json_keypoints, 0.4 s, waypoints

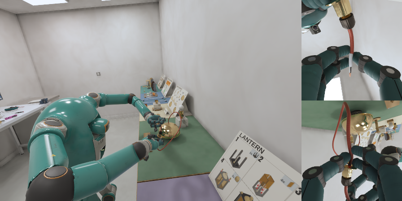R 480 -75 201, 40 84 -36, -87 47 12, 1, tips 0 -11 147, 12 7 148, -12 7 147. L 502 -62 293, 26 -94 22, 96 28 8, 0, tips 0 8 145, 12 -9 146, -12 -8 147. Base. Camera 453 -738 643, 1 95 -30, 99 -5 -10
{"right": {"points": [431.6, -176.2, 244.4, 488.9, -80.0, 200.0, 470.7, -70.3, 202.5], "thumb": [0.0, -10.6, 146.8], "index": [11.5, 7.4, 147.6], "middle": [-11.5, 7.1, 147.0]}, "left": {"points": [471.1, 51.0, 265.7, 511.7, -58.9, 293.3, 492.6, -64.5, 291.8], "thumb": [0.0, 7.7, 145.2], "index": [11.5, -9.3, 146.3], "middle": [-11.5, -7.9, 146.6]}, "base": [0.0, 0.0, 0.000]}

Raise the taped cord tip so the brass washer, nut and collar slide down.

{"right": {"points": [431.6, -176.2, 244.5, 488.5, -79.8, 200.2, 471.0, -70.4, 202.6], "thumb": [0.0, -3.2, 143.8], "index": [11.5, 0.9, 145.1], "middle": [-11.5, 1.5, 145.0]}, "left": {"points": [471.0, 51.2, 265.8, 518.4, -56.7, 294.0, 485.8, -66.3, 291.4], "thumb": [0.0, 17.2, 145.9], "index": [11.5, -14.6, 146.1], "middle": [-11.5, -14.0, 146.4]}}
